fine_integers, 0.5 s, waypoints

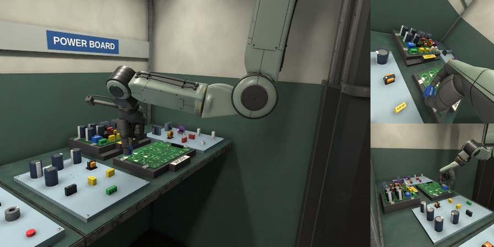R 496 -102 83, 1 0 -100, 26 -97 0, 14, tips 20 34 148, 21 79 150, 8 54 76, -14 52 67. Camera 93 596 370, 27 -93 -24, -96 -29 4
49625,-10247,8287,31116,4079,100,1374,1956,3386,14828,2084,7913,14959,812,5425,7566,-1379,5165,6713

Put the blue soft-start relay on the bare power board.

44815,-13824,6426,31222,-1771,-120,0,2139,5133,14356,2331,6201,14485,814,5385,7587,-1377,5169,6704
